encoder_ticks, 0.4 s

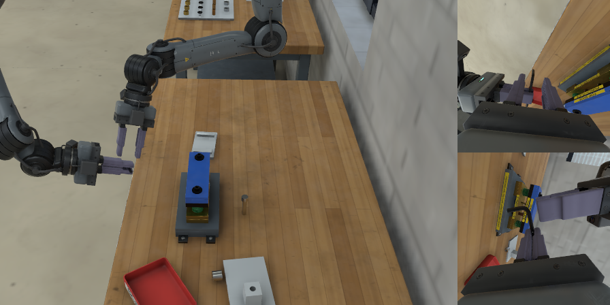R joints 17 42 -55 73 -52 37 64, 325 -123 170, -7 95 -29, -40 24 88, 6. L joints 5 8 -81 97 41 -66 49, 267 -120 174, 41 -24 -88, -7 95 -29, 36. Torso joints 729. Base. Camera 1294 -39 963, -78 13 -62, 15 99 2
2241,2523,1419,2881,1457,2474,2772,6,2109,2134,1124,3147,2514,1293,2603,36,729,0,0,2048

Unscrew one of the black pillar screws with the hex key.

2241,2523,1419,2881,1457,2474,2771,0,2087,2110,1177,3087,2446,1340,2621,36,729,0,0,2048
